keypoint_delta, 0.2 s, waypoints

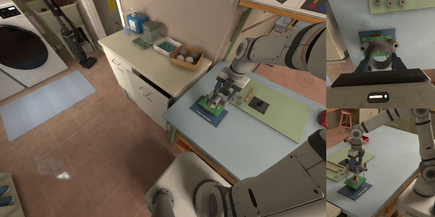R 293 452 370, 0 100 0, 73 -1 -69, 64. Base. Camera 626, 0 85 53, 100 0 0

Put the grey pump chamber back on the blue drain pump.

R490506507504499497496500504 B500500500
